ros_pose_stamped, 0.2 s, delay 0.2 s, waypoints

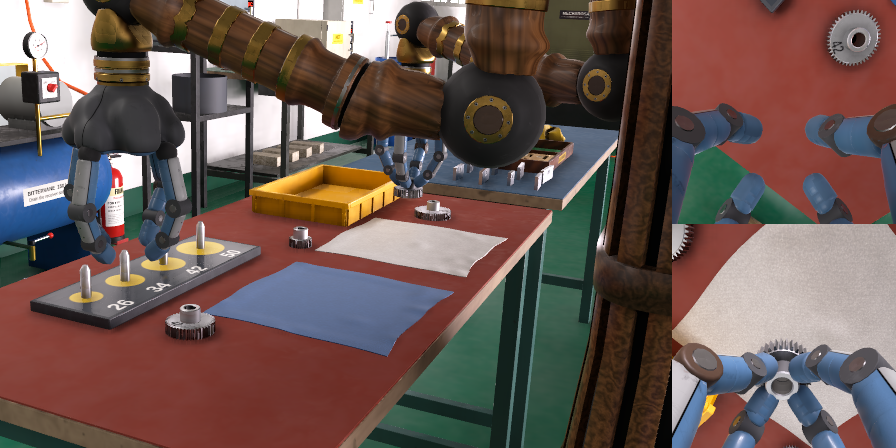R 393 -391 119, -1 -1 -100, 0 100 -1, 19, tips 0 -21 178, 19 0 178, 0 18 178, -20 0 179. L 482 326 156, 0 0 -100, 0 -100 0, 54, tips 0 37 179, 37 0 179, 0 -37 179, -37 0 179. Base. Camera -106 1048 424, 40 -88 -26, -91 -42 4
right_pose: {position: {x: 0.3926, y: -0.3908, z: 0.1190}, orientation: {x: -0.001, y: -1.000, z: 0.004, w: 0.003}}
right_gripper: {position: 0.0192}
right_thumb: {thumb_x: 0.0000, thumb_y: -0.0205, thumb_z: 0.1782}
right_index: {index_x: 0.0188, index_y: 0.0001, index_z: 0.1783}
right_middle: {middle_x: -0.0002, middle_y: 0.0183, middle_z: 0.1781}
right_ring: {ring_x: -0.0200, ring_y: -0.0002, ring_z: 0.1788}
left_pose: {position: {x: 0.4825, y: 0.3263, z: 0.1558}, orientation: {x: -1.000, y: 0.000, z: 0.001, w: 0.000}}
left_gripper: {position: 0.0536}
left_thumb: {thumb_x: 0.0000, thumb_y: 0.0366, thumb_z: 0.1787}
left_index: {index_x: 0.0366, index_y: 0.0000, index_z: 0.1790}
left_middle: {middle_x: 0.0000, middle_y: -0.0366, middle_z: 0.1790}
left_ring: {ring_x: -0.0366, ring_y: 0.0000, ring_z: 0.1790}
base: {forward: 0.0000, left: 0.0000, turn_left: 0.000}

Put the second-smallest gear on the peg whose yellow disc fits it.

right_pose: {position: {x: 0.4393, y: -0.2991, z: 0.1181}, orientation: {x: 0.000, y: -1.000, z: 0.000, w: 0.001}}
right_gripper: {position: 0.0054}
right_thumb: {thumb_x: 0.0000, thumb_y: 0.0052, thumb_z: 0.1623}
right_index: {index_x: -0.0171, index_y: -0.0010, index_z: 0.1524}
right_middle: {middle_x: -0.0003, middle_y: -0.0167, middle_z: 0.1531}
right_ring: {ring_x: 0.0179, ring_y: -0.0012, ring_z: 0.1519}
left_pose: {position: {x: 0.4822, y: 0.3264, z: 0.1560}, orientation: {x: -1.000, y: 0.000, z: 0.001, w: 0.000}}
left_gripper: {position: 0.0535}
left_thumb: {thumb_x: 0.0000, thumb_y: 0.0365, thumb_z: 0.1787}
left_index: {index_x: 0.0366, index_y: 0.0000, index_z: 0.1793}
left_middle: {middle_x: 0.0000, middle_y: -0.0365, middle_z: 0.1793}
left_ring: {ring_x: -0.0366, ring_y: 0.0000, ring_z: 0.1793}
base: {forward: -0.0001, left: -0.0003, turn_left: 0.000}
